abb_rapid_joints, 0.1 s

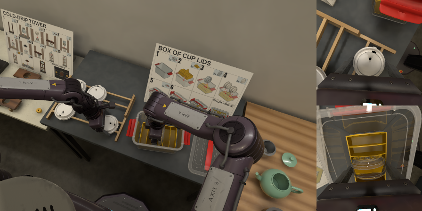R joints 102 8 -127 89 -55 13 67, 477 -30 62, 0 0 -100, -97 -24 0, 98. L joints 91 56 -121 109 -45 -4 -107, 447 194 31, 12 -27 -96, -91 -42 0, 93. Torso joints 748. Base. Camera 150 -119 944, 46 13 -88, 37 -93 6
T_ROB_R: MoveAbsJ [102.2,8.0,-126.8,88.9,-55.1,12.6,66.8], vmax, fine, tool0;
T_ROB_R: g_MoveTo 97.5;
T_ROB_L: MoveAbsJ [91.0,56.0,-120.6,108.7,-44.8,-4.2,-106.7], vmax, fine, tool0;
T_ROB_L: g_MoveTo 93.4;
Set_torso [748.1];
Set_base [0.0,0.0,0.0];

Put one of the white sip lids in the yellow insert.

T_ROB_R: MoveAbsJ [103.0,8.3,-126.2,89.5,-55.7,13.1,67.0], vmax, fine, tool0;
T_ROB_R: g_MoveTo 97.6;
T_ROB_L: MoveAbsJ [91.2,56.1,-120.5,108.8,-45.0,-4.1,-106.6], vmax, fine, tool0;
T_ROB_L: g_MoveTo 90.4;
Set_base [0.0,-0.1,0.0];
